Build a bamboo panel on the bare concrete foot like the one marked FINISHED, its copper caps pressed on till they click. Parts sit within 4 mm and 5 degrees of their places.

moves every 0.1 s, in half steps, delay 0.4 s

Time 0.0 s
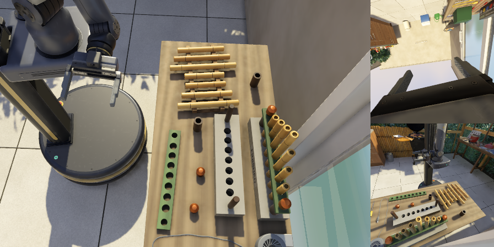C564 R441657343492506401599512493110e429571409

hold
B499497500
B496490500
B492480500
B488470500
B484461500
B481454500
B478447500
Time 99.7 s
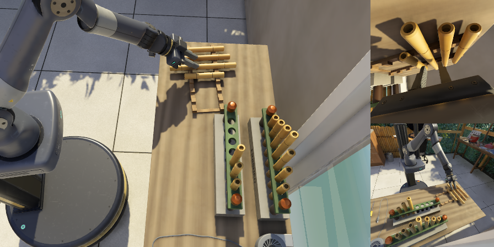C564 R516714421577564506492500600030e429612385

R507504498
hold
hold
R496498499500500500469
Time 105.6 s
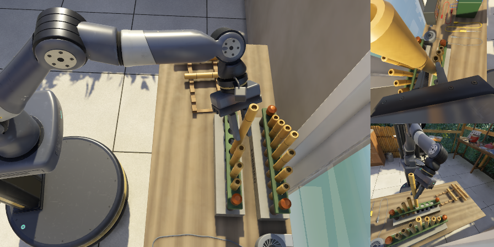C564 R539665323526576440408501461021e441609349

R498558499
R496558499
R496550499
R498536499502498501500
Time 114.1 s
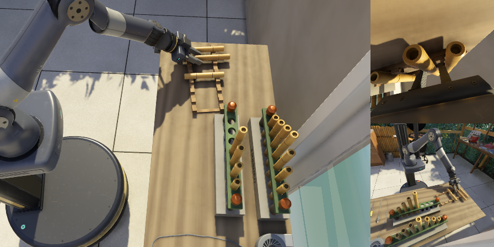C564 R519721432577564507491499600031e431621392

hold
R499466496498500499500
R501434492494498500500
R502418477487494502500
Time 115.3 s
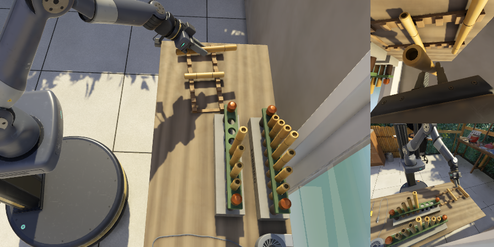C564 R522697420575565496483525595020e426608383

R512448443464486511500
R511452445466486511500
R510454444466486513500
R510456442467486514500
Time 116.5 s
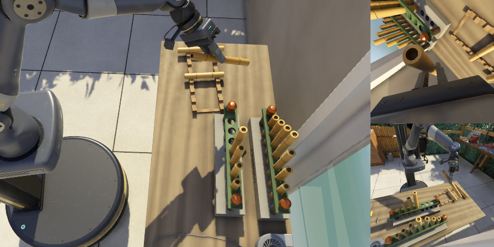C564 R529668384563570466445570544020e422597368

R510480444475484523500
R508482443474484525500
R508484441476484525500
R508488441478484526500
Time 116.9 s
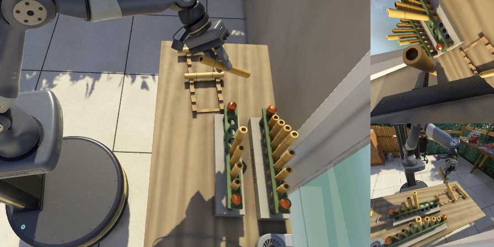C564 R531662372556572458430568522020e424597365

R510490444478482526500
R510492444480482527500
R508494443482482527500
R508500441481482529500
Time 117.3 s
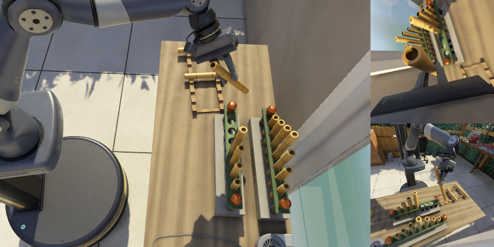C564 R534659360548573451417555501020e427599362

R508502441483482530500
R508504443485482531500
R507506445485482529500
R507512451489484526500
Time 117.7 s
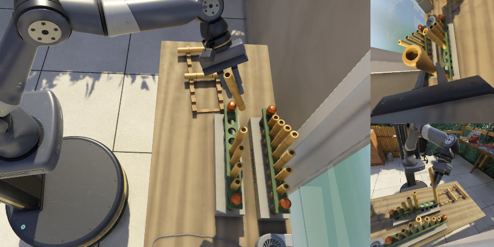C564 R536658348539575446408536483020e432602358

R504514459490486522500
R502518471493490514500
R502520484497496508500
R500514494499498504500
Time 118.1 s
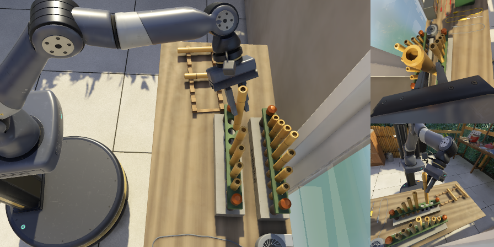C564 R538660336529576442406511467020e438607355

hold
hold
hold
hold
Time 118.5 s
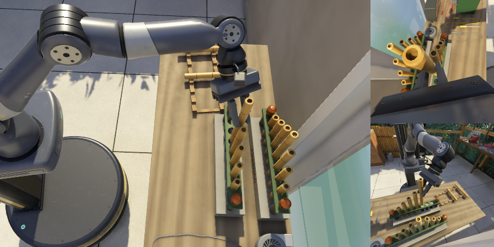C564 R539664331525576441408501462020e441610353

R498508499
R498518499503502499500
R498522499
R499524497500500500500
R499538497
R498554499
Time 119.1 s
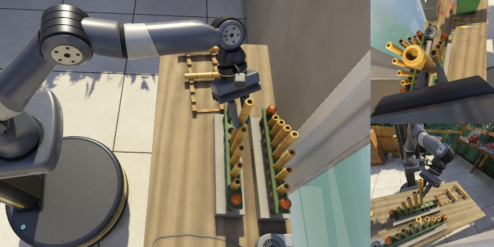C564 R539665331525576440408500461020e442611353

R498558499
R498554499
R496546499
R498534499
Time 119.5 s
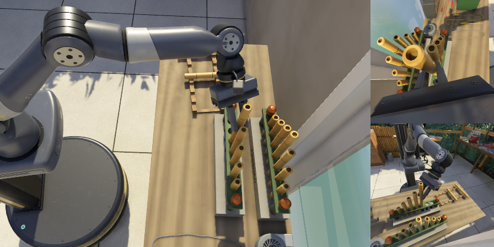C564 R539671331525576441408501462020e443612353

R498532499
R498534499
R498530499
R498522499
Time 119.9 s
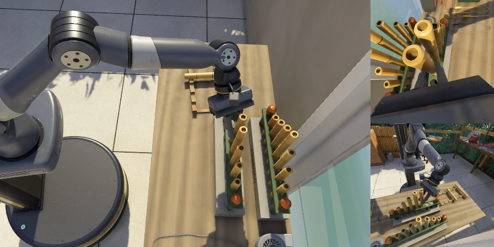C564 R539684331525576441408501462020e445615353

R498510499
hold
hold
hold
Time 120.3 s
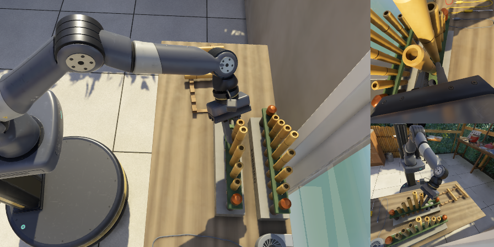C564 R539691331525576441408501462020e446617353

hold
R498498499500500500510
hold
hold
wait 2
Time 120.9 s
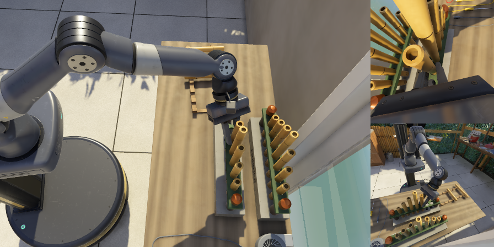C564 R539692331525577441408501462020e447618353

hold
hold
hold
hold
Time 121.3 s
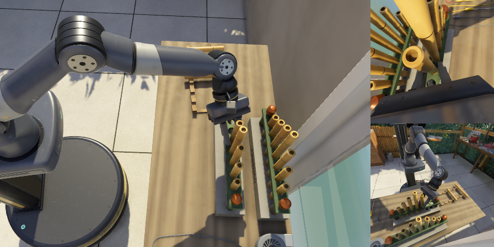C564 R539692331525576441408501462030e447618353

hold
R489474517501502496500
R480452537503504492500
R476448549504510482500
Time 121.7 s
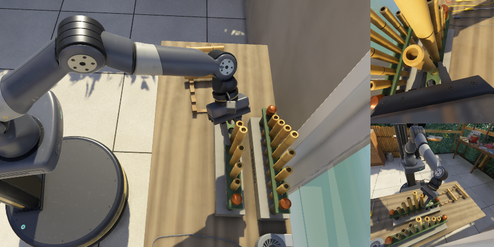C564 R539692331525576441408501462030e447618353

R478462549505516474500
R481472546507520469500
R483480543510520467500
R485484541512520468500
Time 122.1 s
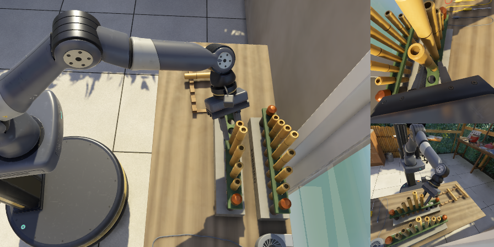C564 R537687335526576441407504463030e444614355

R484486543512518468500
R484490545514518467500
R486490546516516467500
R485492548518516468500
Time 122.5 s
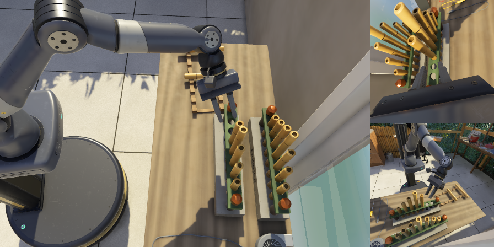C564 R534681345535573441406525476030e438608359

R485494548518516468500
R486498550519514471500
R486500550521514471500
R485500552523514472500
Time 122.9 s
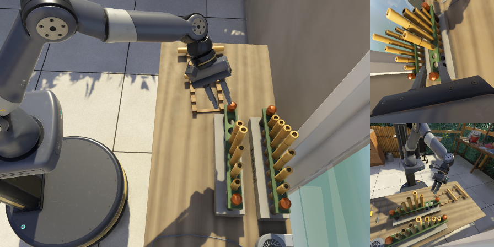C564 R531679355544569443413549492030e433604363

R485502554525512471500
R485506554527512473500
R484508556528512474500
R485510558528512474500
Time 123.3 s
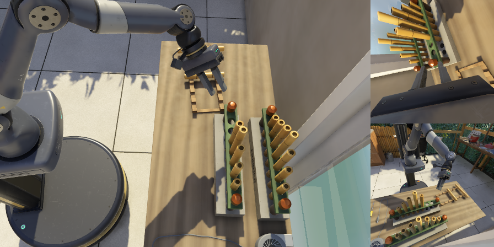C564 R528679367554566447427567509030e428601367

R483512558530512477500
R483516558531510479500
R483518558531510479500
R482520562533510480500
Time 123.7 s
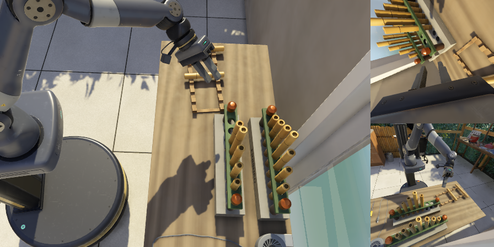C564 R525680379562564455443577529030e425600371

R482522562534510482500
R481524559535510485500
R480528561537508486500
R479528563536508488500
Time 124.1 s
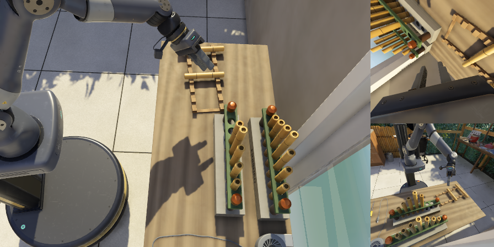C564 R522684392570562463459576551030e423601375

R479532563538510490500
R480534561538510490500
R478536560539508493500
R476540561538508495500
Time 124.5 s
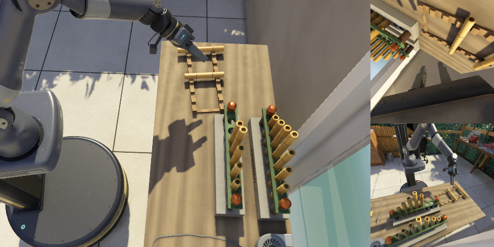C564 R518689406575561474472564572030e421602380

R476542560537508496500
R476544561539508499500
R475544559538510501500
R477540551535508502500
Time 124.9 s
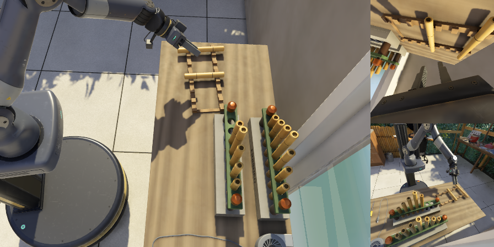C564 R514697420578561487481543588030e421605386

R481536542529506502500
R483526528520506503500
R489516519514504503500
R495506509
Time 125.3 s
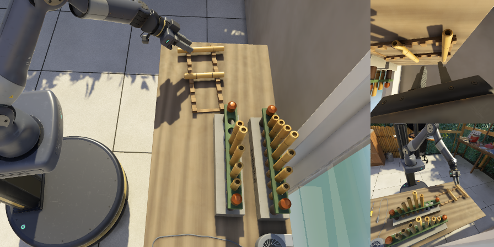C564 R509707433578563499488517598030e421611392

hold
R499498497
hold
hold
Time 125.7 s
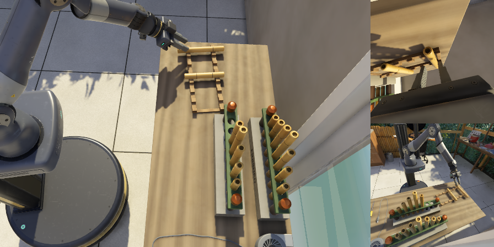C564 R506713441577564506492500600030e422614395

hold
R517512500
R533526501
R538532501
R533526501
R523518500
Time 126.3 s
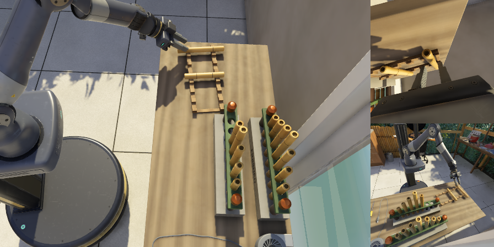C564 R506714441577564506492500600030e422614395

R515512499
R507504498
hold
hold
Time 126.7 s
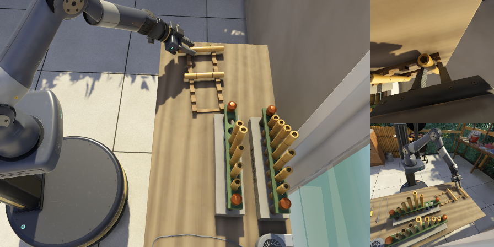C564 R514720442577564506492500600030e427621397

R499498497500500500469
hold
hold
hold
hold
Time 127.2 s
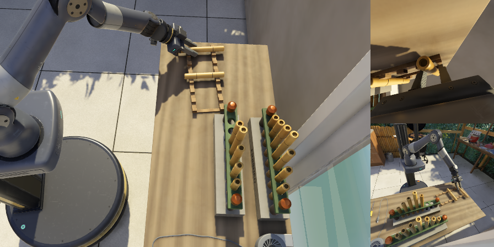C564 R515722442577564506492500600030e428624397

hold
R498466495
R499434491496498501500
R504412478487494500500
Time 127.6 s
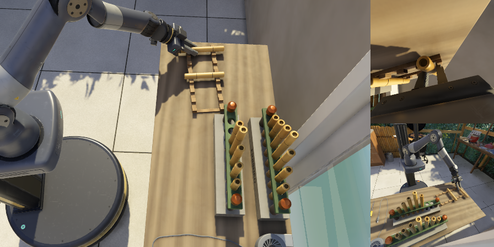C564 R515722442577564506492500600020e428624397

R508410465478492501500
R511408453470490502500
R513414447465490502500
R514418443463488504500
R515424442464486506500
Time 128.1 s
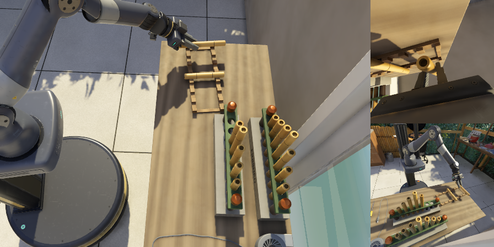C564 R516710440577564505490504599020e426616393

R513428441464486506500
R512432443464488506500
R514434443465488509500
R515438442464486511500
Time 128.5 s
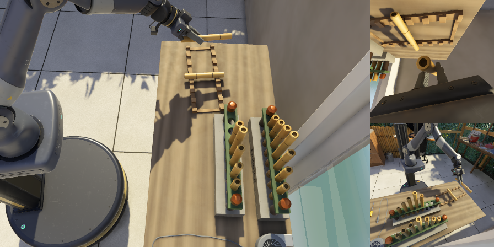C564 R519692429575566495482528594020e422606386

R513442441466486513500
R512446443466486513500
R512448443467486514500
R513452441467486514500
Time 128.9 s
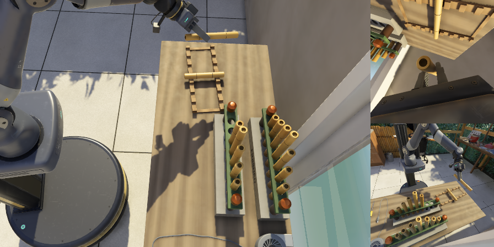C564 R522677417572567484471550582020e420601379

R513456441469484516500
R513462441468484518500
R512466443470484519500
R512468443470484519500
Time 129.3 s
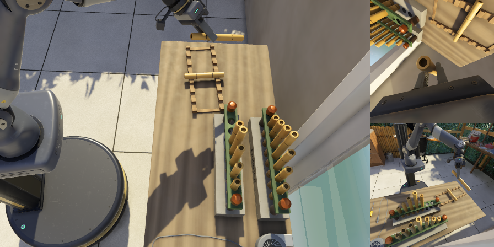C564 R524666405568569474458565563020e419598374

R511472440472484520500
R511478440471486521500
R513482441473484522500
R512484443475484523500
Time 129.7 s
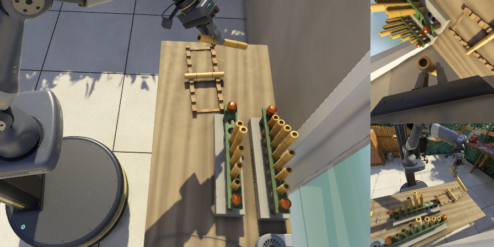C564 R527658392562571466442571541020e421597371

R511486440474484525500
R510492442476484525500
R511498440478482526500
R510500442478482526500
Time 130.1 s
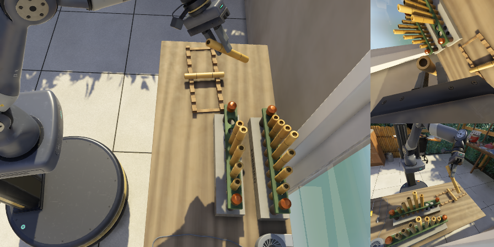C564 R530653380555572457428567519020e424598368

R510506442480484527500
R512510443482484527500
R512512443482482527500
R510518442483482530500
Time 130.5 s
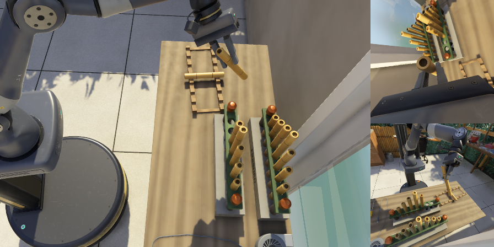C564 R533652368547573451415553498020e428600365

R510522442485482531500
R510526442485482529500
R508530448489484526500
R507532458492486523500
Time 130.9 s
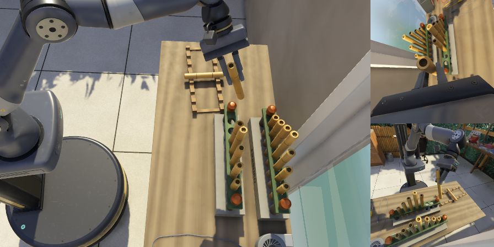C564 R536654356538575445407533480020e434605362

R504530472495490515500
R501526485497494508500
R498514493499498504500
hold
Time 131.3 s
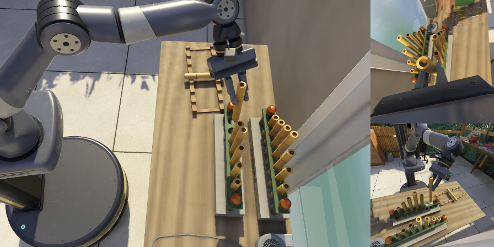C564 R538660344529576441406509466020e440610358

R499498497
hold
hold
hold
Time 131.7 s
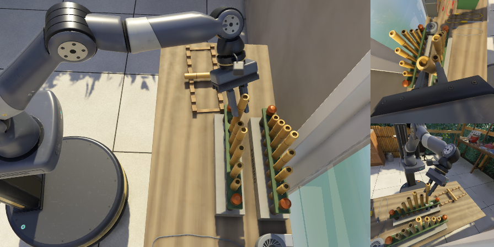C564 R539666340525576441408500461020e442613357

R497508501
R497516501
R498520499
R498522499
R498538499
R498554499
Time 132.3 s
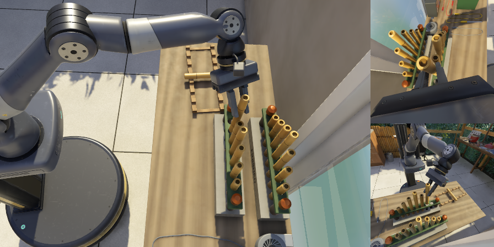C564 R539666340525576441408501461020e443613357

R499562497
R499556497
R498544499
R496534499
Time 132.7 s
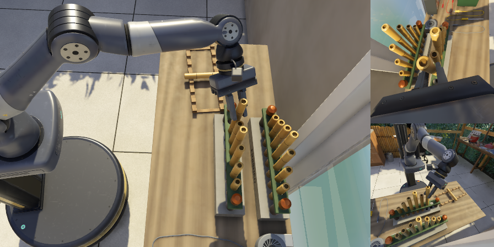C564 R539672340525576441408501461020e443614357

R498532499
R498534499
R498530499
R498520499
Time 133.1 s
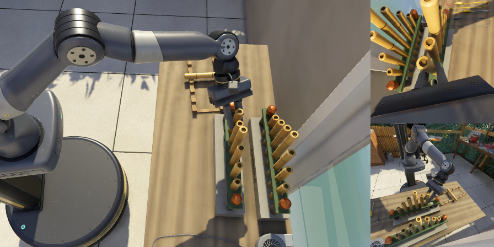C564 R540685340525576441408500461020e445617357

R498510499
hold
hold
R499498497
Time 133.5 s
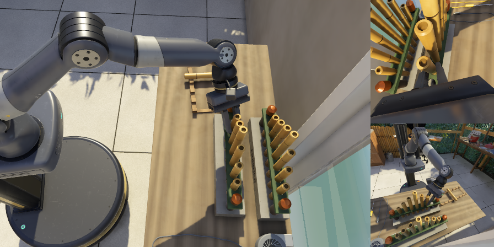C564 R540692340525576441408500461020e447620358

hold
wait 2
R498498499498500499510
hold
hold
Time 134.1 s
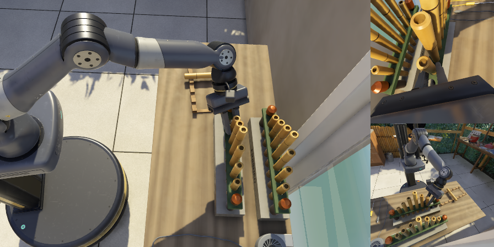C564 R540693340525576441408501461020e447620358

hold
hold
hold
R489476517
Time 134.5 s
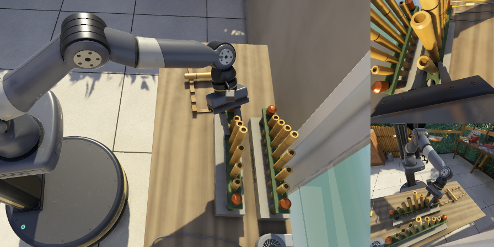C564 R540693340525576440408500461030e447620358

R483452536503502499500
R475436551505504493500
R472440554507508488500
R472458547509512480500
R476478538511516474500
